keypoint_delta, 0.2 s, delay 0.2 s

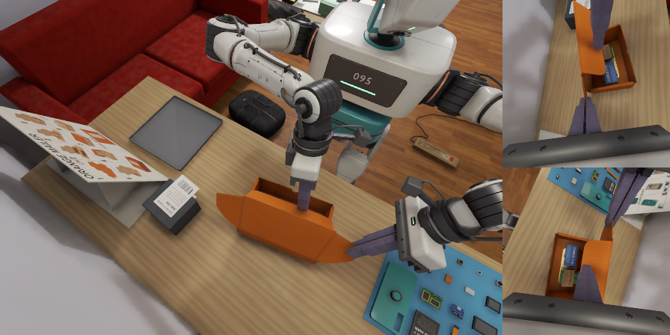R 121 536 192, 5 93 -35, -35 -32 -88, 0. L 227 551 91, -48 87 -9, 35 29 89, 2. Base. Camera 735, 0 88 48, 100 0 0

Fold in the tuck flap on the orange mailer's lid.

R497506496501501502501501502 L500499501499499493503501501 B500500500
